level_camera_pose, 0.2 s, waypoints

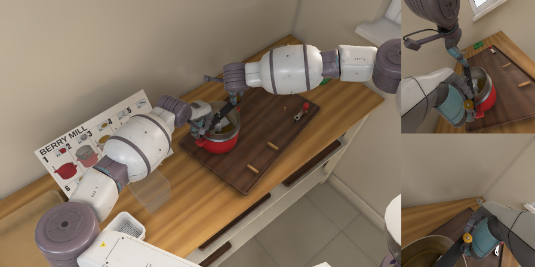R 119 965 844, 1 100 0, 35 -1 94, 29, tips 22 33 153, 33 81 155, 9 83 155. L -21 965 686, 0 100 0, -50 0 -86, 28, tips 22 -33 153, 34 -79 154, 9 -84 155. Base. Camera 1146, -2 82 57, 100 2 0
R530741461501600500535499594029t500500500i500500500m500500500 L495741421500600500450500414028t500500500i500500500m500500500 B500500500

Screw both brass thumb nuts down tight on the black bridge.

R530742461500600500510500600032t500498500i500503500m500501500 L495742421500600500474500403031t500502500i500496500
